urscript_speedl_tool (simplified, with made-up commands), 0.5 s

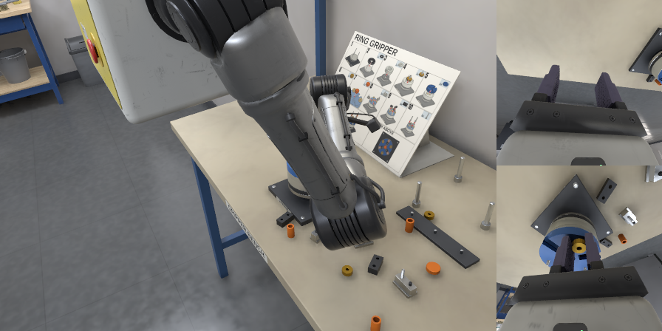R 129 563 798, 0 100 0, -5 0 -100, 22. L -37 469 1131, 0 100 0, 41 0 -91, 60. Base. Camera 698, -7 58 82, 99 11 0

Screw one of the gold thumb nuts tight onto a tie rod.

right: speedl(in_tool([0.001, 0.001, 0.000, 0.00, 0.00, 0.26]), a=5)
right: rq_move(155)
left: speedl(in_tool([0.000, 0.000, 0.000, 0.00, 0.00, 0.00]), a=5)
left: rq_move(91)
set_base([0.000, 0.000, 0.000])
